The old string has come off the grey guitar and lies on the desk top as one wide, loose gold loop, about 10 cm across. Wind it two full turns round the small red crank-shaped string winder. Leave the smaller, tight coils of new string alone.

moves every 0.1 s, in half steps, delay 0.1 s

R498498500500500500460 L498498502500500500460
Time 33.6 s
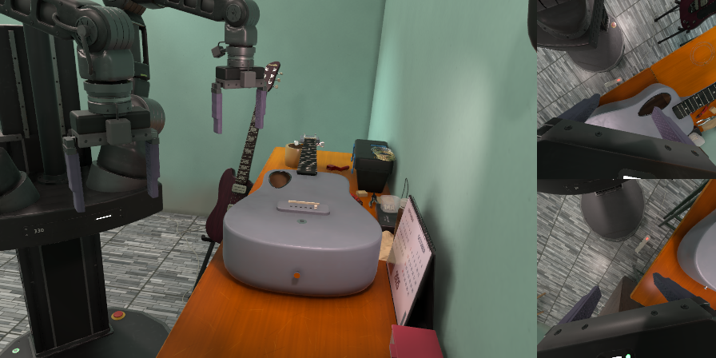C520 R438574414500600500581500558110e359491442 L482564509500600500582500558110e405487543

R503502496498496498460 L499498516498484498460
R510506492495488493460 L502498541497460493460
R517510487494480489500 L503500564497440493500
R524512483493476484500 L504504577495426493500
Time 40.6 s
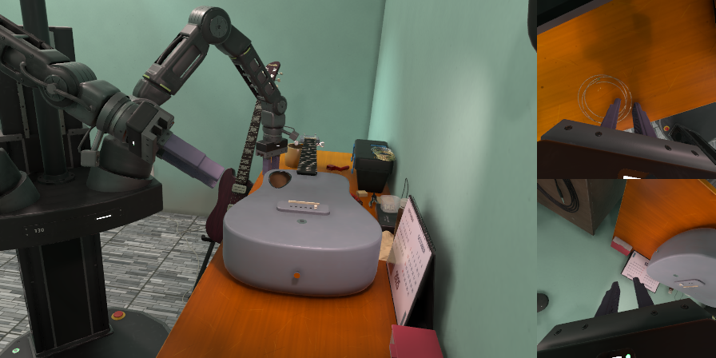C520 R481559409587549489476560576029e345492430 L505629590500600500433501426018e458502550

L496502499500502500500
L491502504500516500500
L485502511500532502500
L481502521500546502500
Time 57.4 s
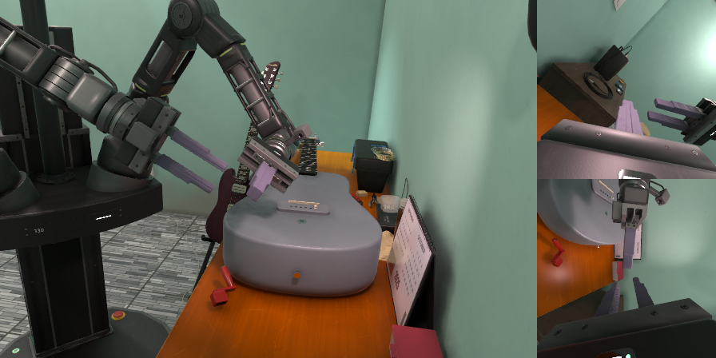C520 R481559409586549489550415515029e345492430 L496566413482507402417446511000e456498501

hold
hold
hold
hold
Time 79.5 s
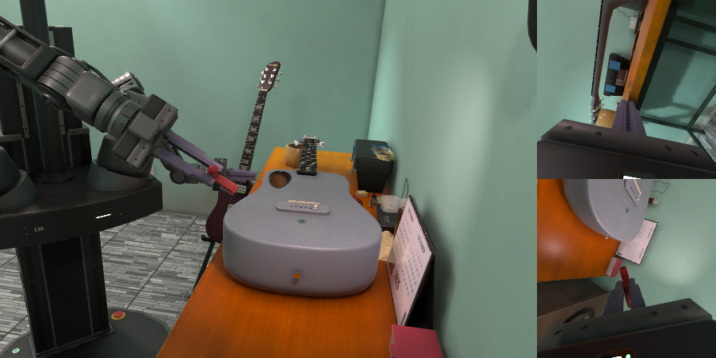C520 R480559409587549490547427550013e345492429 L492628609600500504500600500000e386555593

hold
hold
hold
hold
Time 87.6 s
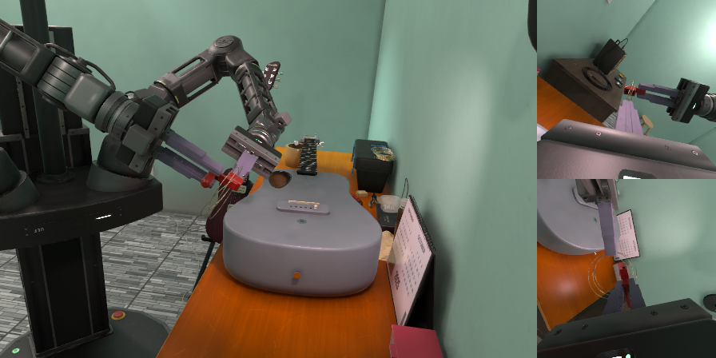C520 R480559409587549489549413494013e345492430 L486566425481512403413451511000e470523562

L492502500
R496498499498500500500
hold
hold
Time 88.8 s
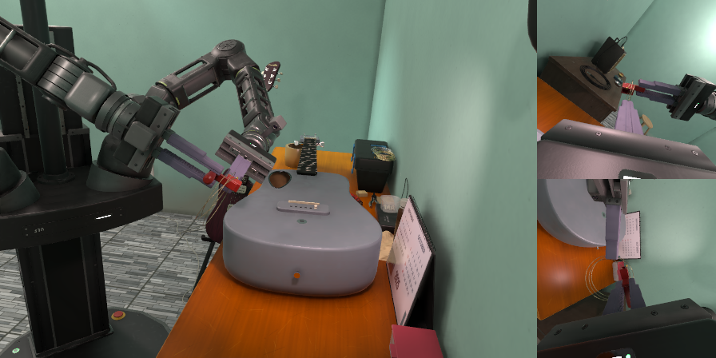C520 R480559409587549489550414513013e345492430 L484567422481512403413451511000e472525561

R498498500490494500500 L497498493
R498498500494496501500 L497496495
R496498501496498501500 L496496497
hold
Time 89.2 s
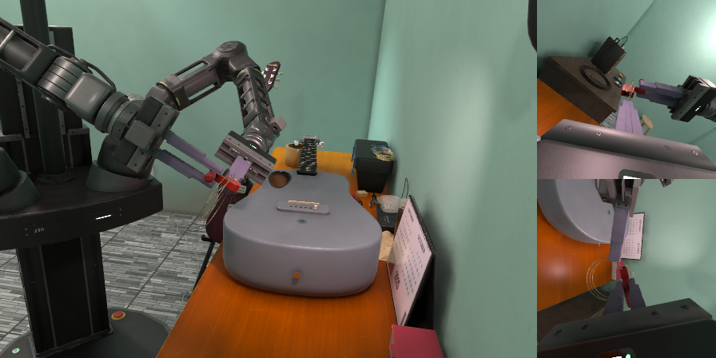C520 R480559409587549489550416521013e345492430 L484567420481512403413451511000e473526560

hold
hold
R498498500513506497500 L498496500
R498498500526514495500 L498494498
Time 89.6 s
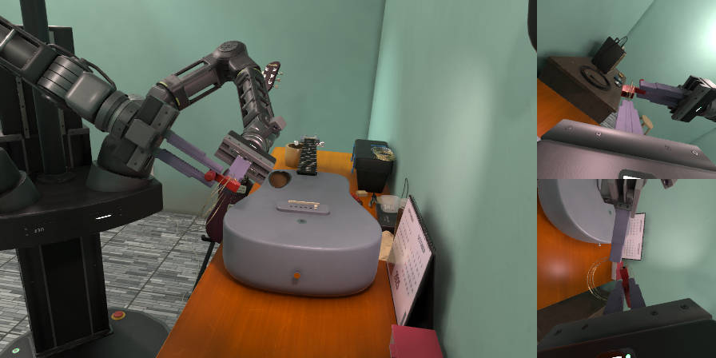C520 R480559409587549489550416520013e345492429 L484567420481512403413451511000e473526560

R496498499531518496500 L499492494
R498498502531518496500 L501492494
R498498502531516496500 L501492496
R498498502531518496500 L499490496
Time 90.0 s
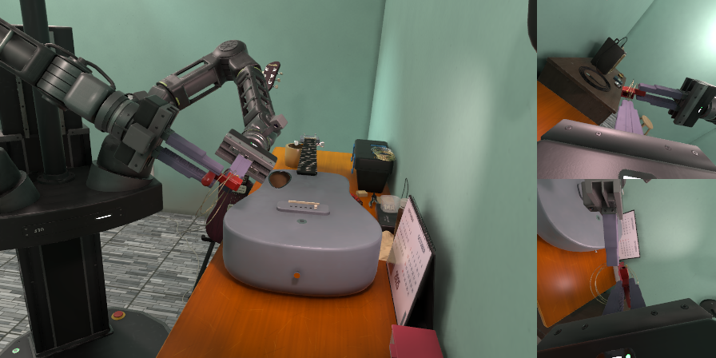C520 R480559409587549489548413493013e345492430 L485566419481512403413451511000e473525559

R498498500531518496500 L501488496
R498498502529516496500 L502488498
R496498501530516494500 L502490498
R496498501532518494500 L502488498
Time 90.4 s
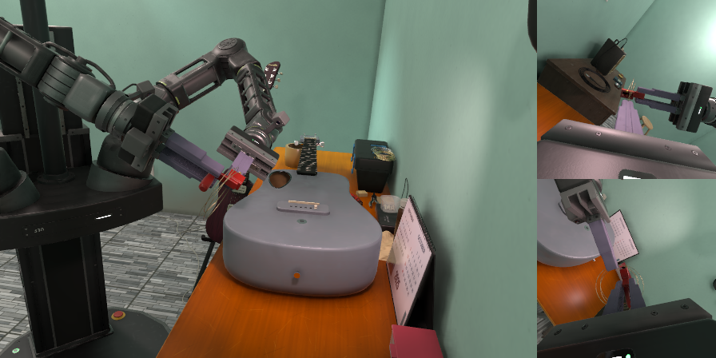C520 R480559409587549489543416466013e344492429 L485564419481512403413451511000e473523558

R498498502531518496500 L502488498
R498498502527516497500 L502490498
R498498502517508497500 L500492498
hold
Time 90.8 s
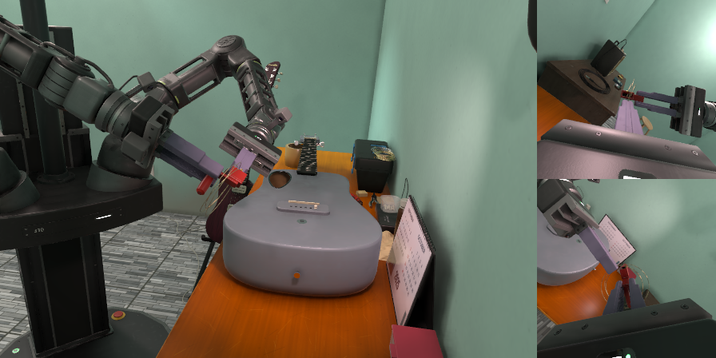C520 R480559409587549489535425443013e345492430 L487562418481512403413451511000e472522558

hold
R498498502500500500500
hold
hold
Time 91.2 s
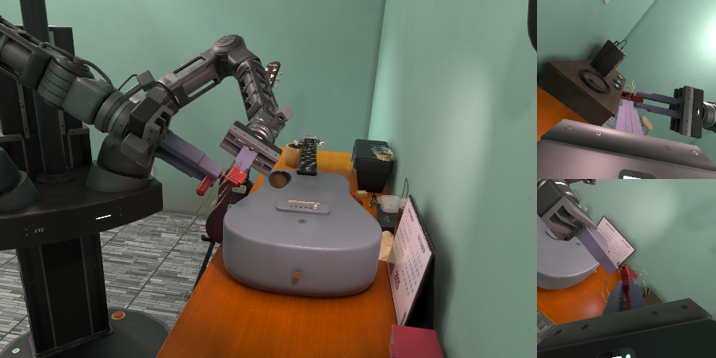C520 R480559409587549490535426442013e345492430 L487562418481512403413451511000e472522558

hold
hold
hold
hold
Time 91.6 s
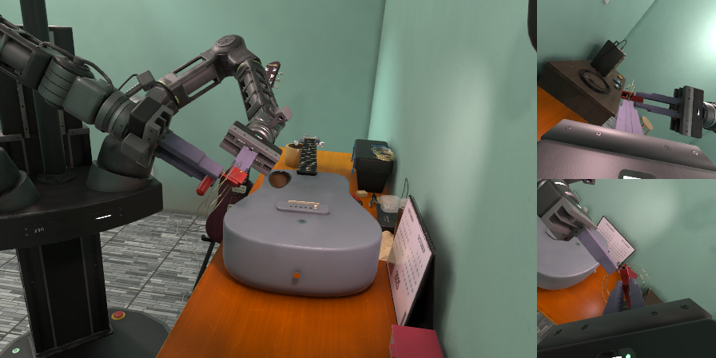C520 R480559409587549489535426442013e345492430 L487562418481512403413451511000e472522558

R496498501515508499500 L500492498
R496498501529518496500 L503486495
R498500502536520495500 L504482493
R498500500538520494500 L504482491
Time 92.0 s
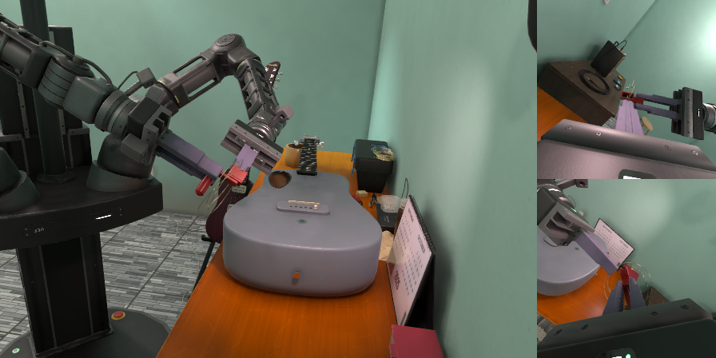C520 R480559409587549489528435429013e345492430 L487560417481512403413451511000e472520556

R498498500540522494500 L504482491
R496498501540522496500 L504484489
R497498504538522496500 L504486489
R498500502538522496500 L502486490
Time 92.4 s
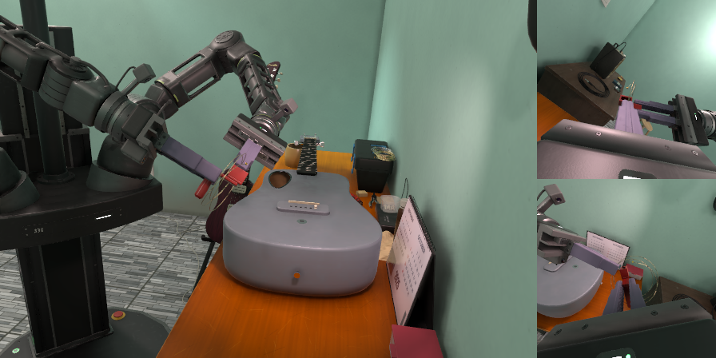C520 R480559409587549489512459409013e345492430 L489557415481512403413451511000e472519554

R496500499538520496500 L502488490
R496498499534518495500 L500488490
R498498500532518494500 L500490490
R498498502529518496500 L500492490
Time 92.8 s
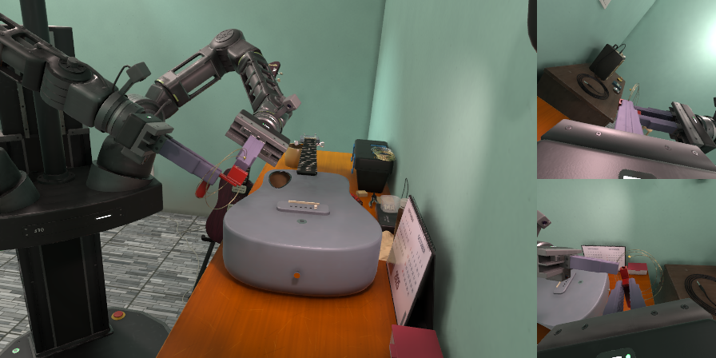C520 R480559409587549490496486401013e345492429 L490554413481512403413451511000e473518552

R498498502517510497500
Re503498507
hold
R498498502500500500500
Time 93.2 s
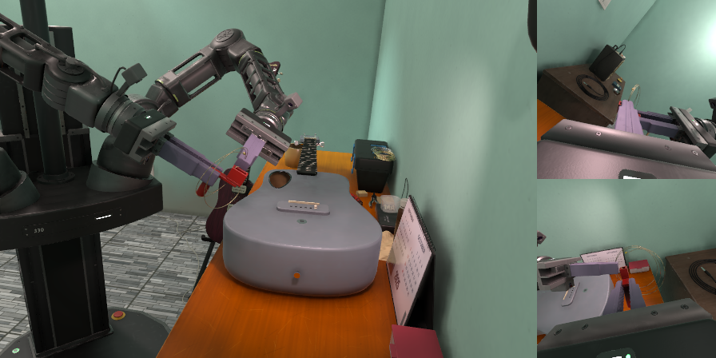C520 R480559409587549489490497401013e345492430 L490554411481512403413451511000e473518551

hold
hold
hold
R498498502496498499500 L493504505
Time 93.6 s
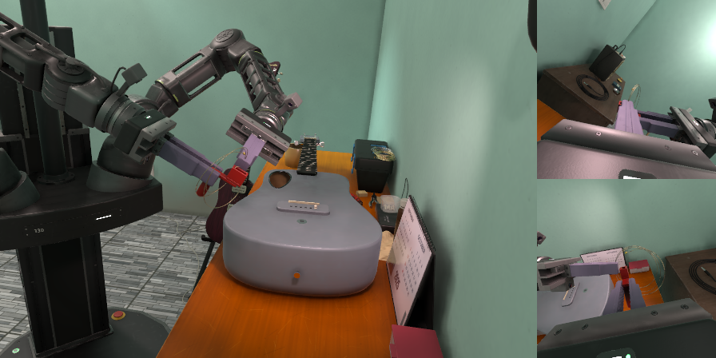C520 R480559409587549489489497401013e345492430 L490554412481512403413451511000e473518551

R498498502492496500500 L490512510
R496498501483490503500 L490514516
R496498499473484503500 L490512520
R498498500460478504500 L489512522
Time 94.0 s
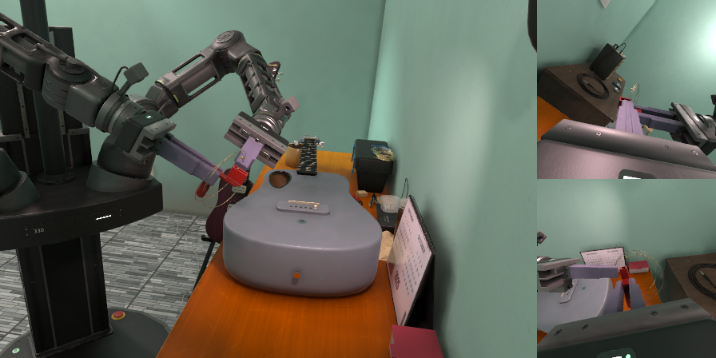C520 R480559409587549489495487401013e345492430 L489557414481512403413451511000e472519554

R498498500452474506500 L490512520
R498498500450472506500 L490508516
R498498502454474505500 L491506512
R496498501473484503500 L492504507
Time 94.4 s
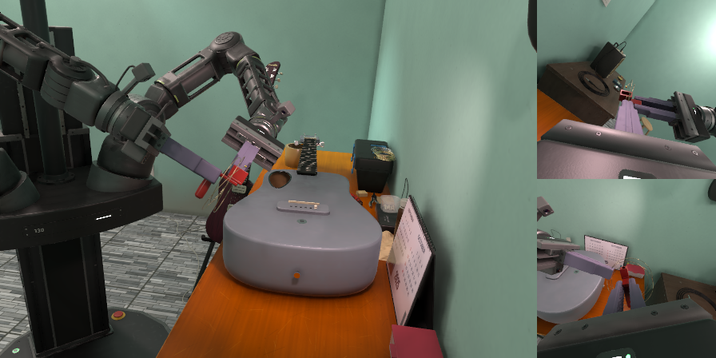C520 R480559409587549489516453413013e345492429 L487559418481512403413451511000e471520557

R496498499492494500500
hold
R498498500500500500500
hold
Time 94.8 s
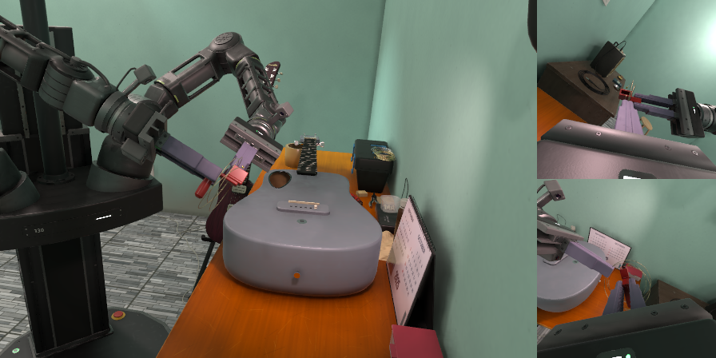C520 R480559409587549490520446418013e345492429 L487560419481512403413451511000e471520558

hold
R496498501
hold
hold
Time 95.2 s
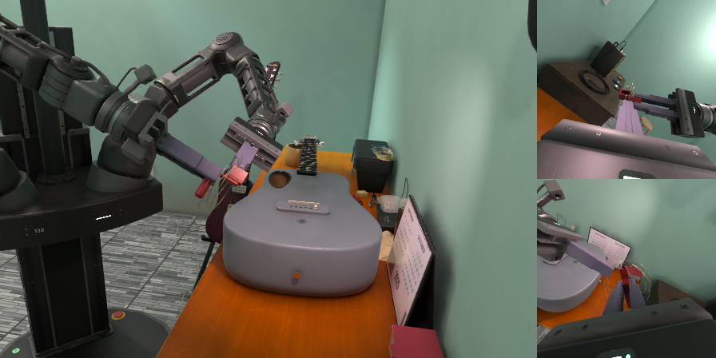C520 R480559409587549490520446418013e345492430 L487560419481512403413451511000e471520558

hold
R498498500521512498500 L498494491501498513500
R498498500540522494500 L499492484505496526500
R498498502542524494500 L498490481504498519500
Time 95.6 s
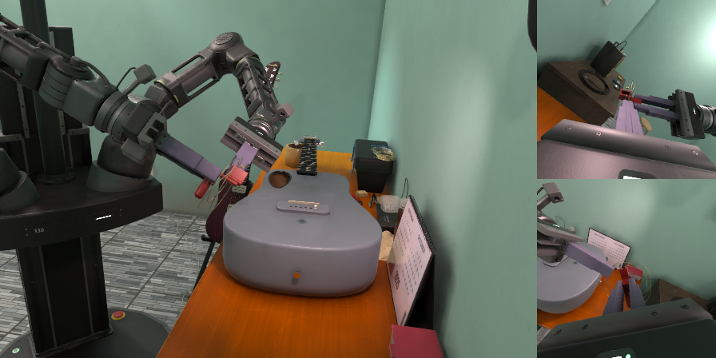C520 R480559409587549490515455412013e345492430 L487559417481512403417445510000e472519556

R496500499540524494500 L493490482503498507500
R498498502538522494500 L495490485500498500500
R498498502540522494500e502498502 L493490484499500496500
R498498502546524493500 L495492485497502487500
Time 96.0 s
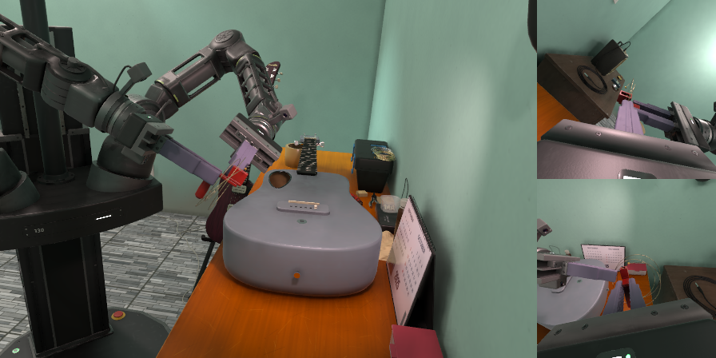C520 R480559409587549489496485401013e345492430 L487557413481512403420441508000e473519553

R497496504550528494500 L497492485496504481500
R496498501550528494500e496504489 L496498489498502489500
R496500499548526494500 L495504495500500502500
R498500502546526493500 L494506499502498509500
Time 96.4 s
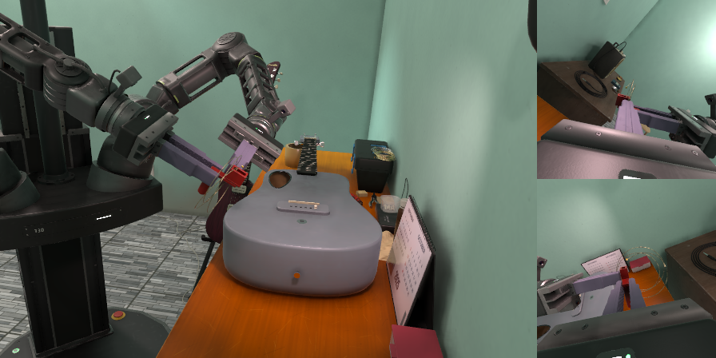C520 R480559409587549489475523406013e344492429 L486557411481512403415448510000e475521552

R500498502544526493500 L496506499502498511500
R498496502544526495500 L496506499502498511500
R496498499540522494500 L496508499502498511500
R496498499523514497500
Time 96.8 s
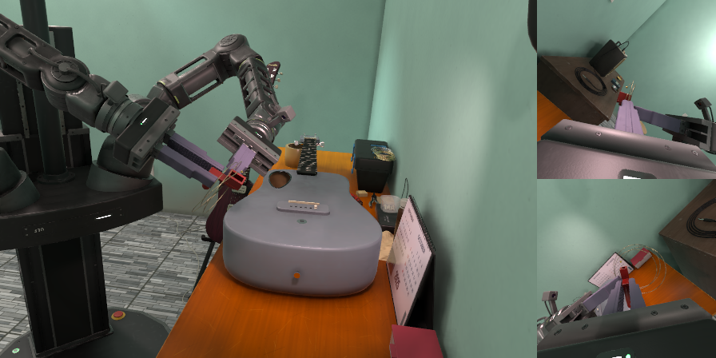C520 R480559409586549489460554426013e345492430 L486559410481512403420441508000e476521552

hold
R498498502500500500500
hold
hold
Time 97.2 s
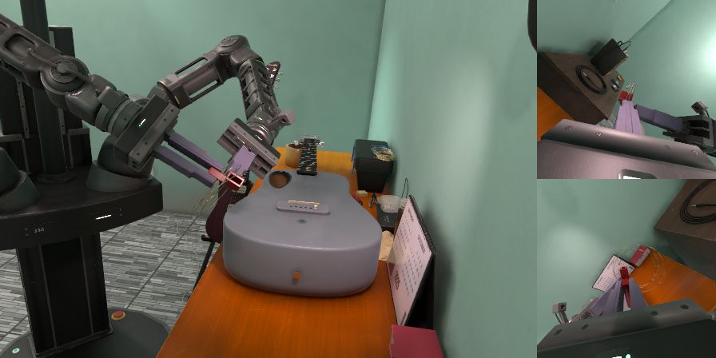C520 R480559409587549489458559432013e345492430 L486559410481512402421439508000e476522552

hold
R496498499527516496500 L494502501499502496500
R496498499555530493500 L492506500500502492500
R498498502567538492500 L492510500498500491500
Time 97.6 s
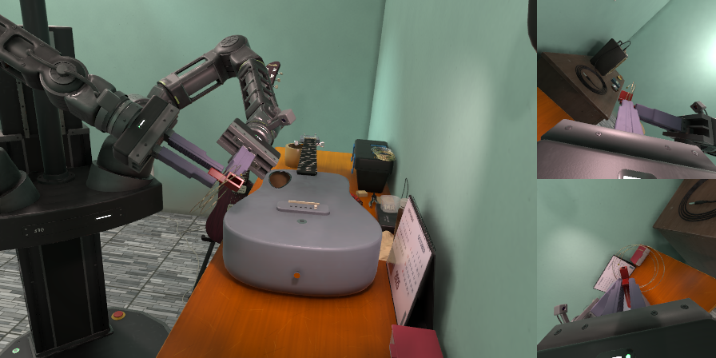C520 R480559409587549489454570445013e344492429 L486560410481512403420441509000e476522552

R498498500571540490500 L490510498498500491500
R499498504573542491500 L490510498500502492500
R496498501576544489500 L486510497499502494500
R496498501578544490500 L489510502
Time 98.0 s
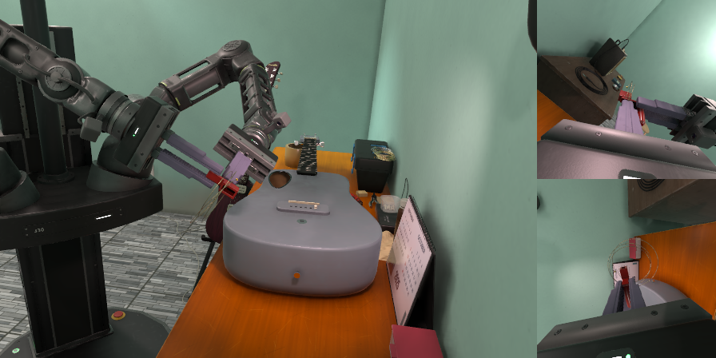C520 R480559409586549489451587506013e345491430 L484562410481512403416447510000e478526553

R498498502576542489500 L490508508502500502500
R498498500569538492500 L492506509501500504500
R498498502557532493500 L492504507
R498498502534518495500 L495502503
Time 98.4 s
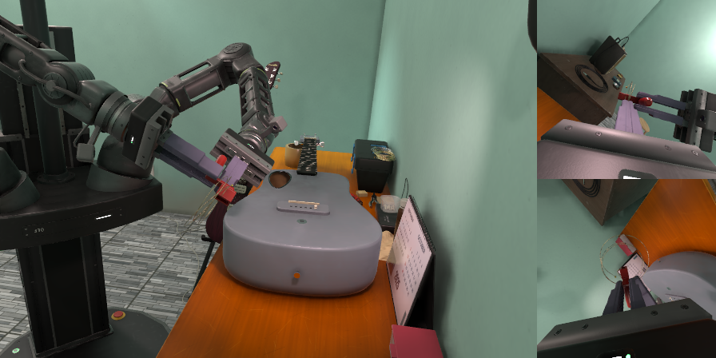C520 R480559409586549489468570564013e345492430 L483564411481512403417445510000e478527554

hold
R498498500
hold
hold
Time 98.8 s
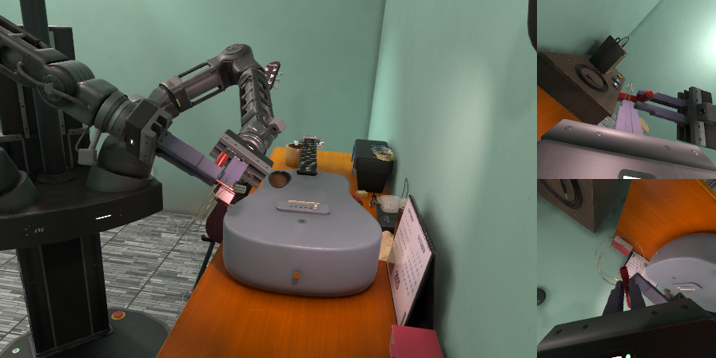C520 R480559409587549490473564572013e345492429 L483565411481512403417445510000e478527554

hold
hold
R498498502529518496500 L495502503
R498498502561536492500 L494506507500500498500
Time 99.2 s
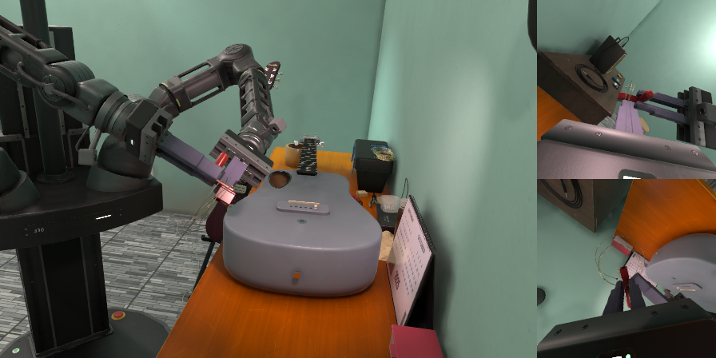C520 R480559409587549490474561575013e345492430 L482565411481512403417445510000e478527554

R498496502576542489500 L496506509501500496500
R498496502584546489500 L498506512
R498498502586548487500 L499504514
R498498502588550488500 L501500516
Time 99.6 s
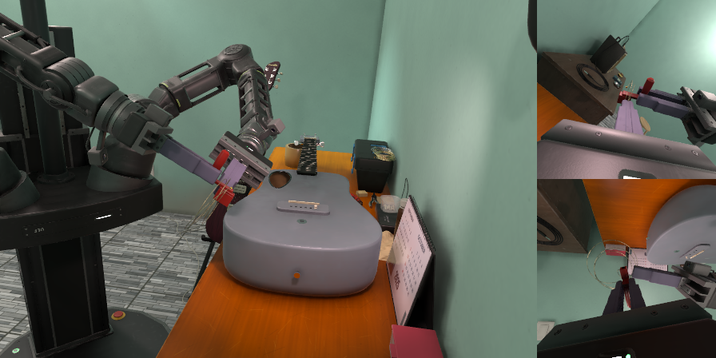C520 R480559409587549489508507599013e345492430 L482566413481513403416447510000e477527556

R496498499590550488500 L501496516
R496498499588550488500 L501494515
R498498502588550488500 L503492513
R498498502588550488500 L505488513
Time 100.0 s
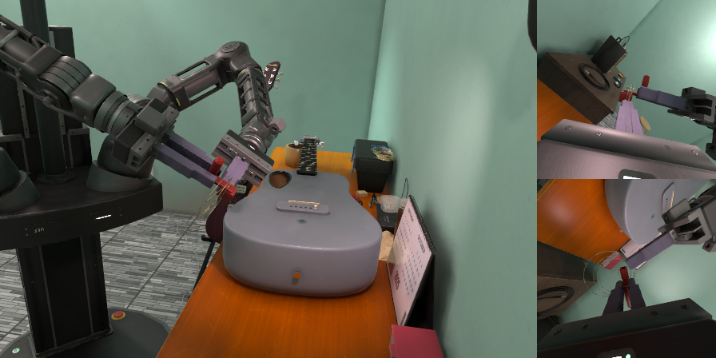C520 R480559409587549489541443571013e345492430 L483566417481513403416447509000e474525558

R498498502590550488500 L506486509498500500500
R498498502590550488500 L505486505
R498498502588550488500 L506486501
R498498500586548489500 L504486499
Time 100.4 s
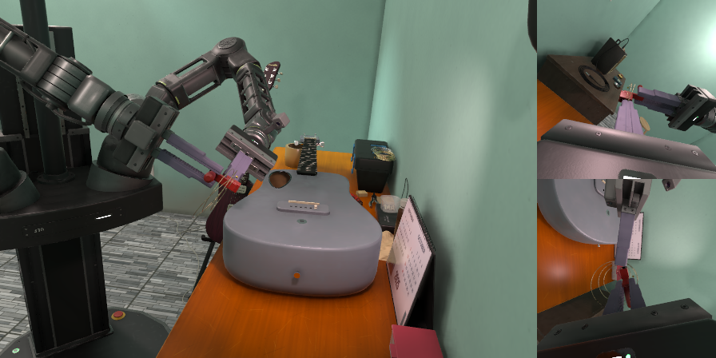C520 R480559409587549489549413498013e345492430 L485563419481512403416447510000e472522558

R498498500580544490500 L503486496
R498496502570538490500 L503488496
R496496501540522494500 L500492498
R496498499513508499500
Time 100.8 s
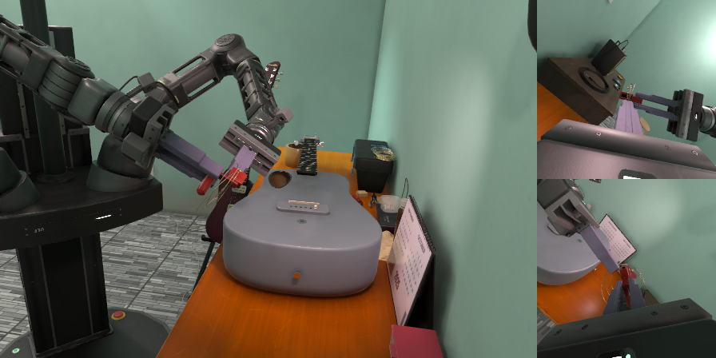C520 R480559409587549490533428438013e345492430 L486561418481512403416447510000e472521557

hold
hold
hold
R498498500527516496500 L498496498
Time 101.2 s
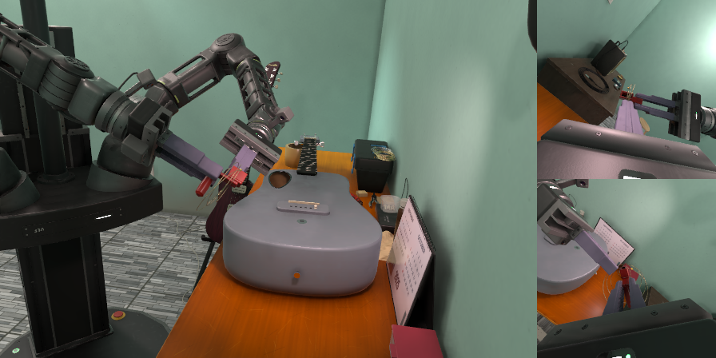C520 R480559409586549489532430436013e345491430 L486561418481512403416447510000e472521557

R498498500557532491500 L499492494500500498500
R496498499573540491500 L500492488
R496496501582546489500 L499492485498500498500
R498496502586550489500e504496511 L499496484498500498500
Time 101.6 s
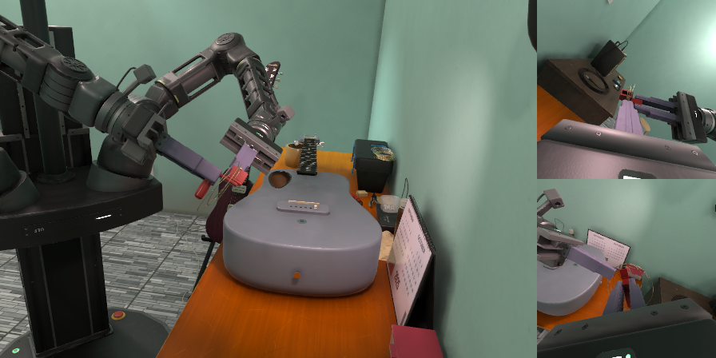C520 R480559409587549490509465407013e345492429 L487560416481512403415447510000e473521556

R498498502588550490500 L495498483
R498498502588550488500 L493500482
R496498499588550488500 L493502484500500498500
R498498500588550488500 L493506486
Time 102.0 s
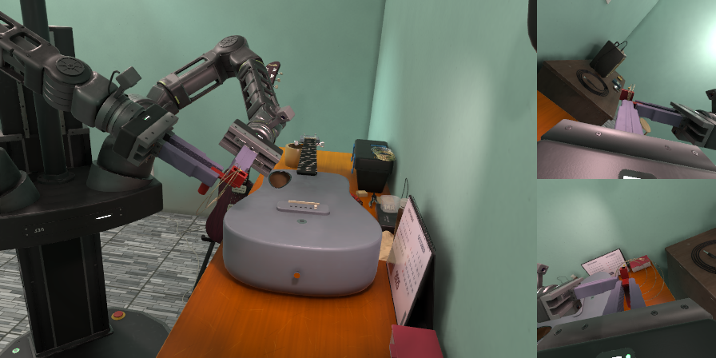C520 R480559409587549489471532410013e345491430 L487560412481512403415448510000e476523553

R498498502588550488500 L492508490
R498498502588550488500 L491510494
R498498502590550488500 L489510496500500498500
R498498500590550488500 L488512498
